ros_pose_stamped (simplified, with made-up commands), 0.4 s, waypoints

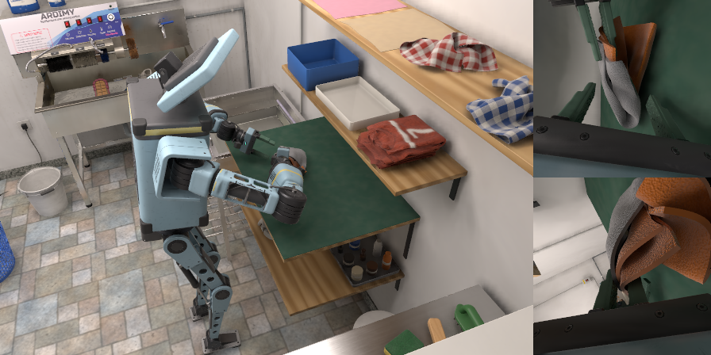R 432 67 974, 35 86 -38, -26 -30 -92, 15. L 393 146 960, 78 -51 -37, -31 19 -93, 75. Base. Camera -31 -1358 2092, 20 75 -64, 95 -30 -5
right_pose: {position: {x: 0.4321, y: 0.0673, z: 0.9738}, orientation: {x: -0.803, y: 0.211, z: -0.073, w: 0.552}}
right_gripper: {position: 0.0152}
left_pose: {position: {x: 0.3928, y: 0.1460, z: 0.9600}, orientation: {x: -0.398, y: 0.724, z: -0.496, w: 0.266}}
left_gripper: {position: 0.0748}
base: {forward: 0.0000, left: 0.0000, turn_left: 0.000}

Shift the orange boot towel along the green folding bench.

right_pose: {position: {x: 0.4315, y: 0.0666, z: 0.9795}, orientation: {x: -0.783, y: 0.206, z: -0.075, w: 0.582}}
right_gripper: {position: 0.0134}
left_pose: {position: {x: 0.3941, y: 0.1425, z: 0.9621}, orientation: {x: -0.390, y: 0.711, z: -0.515, w: 0.278}}
left_gripper: {position: 0.0808}
base: {forward: 0.0002, left: -0.0001, turn_left: 0.000}
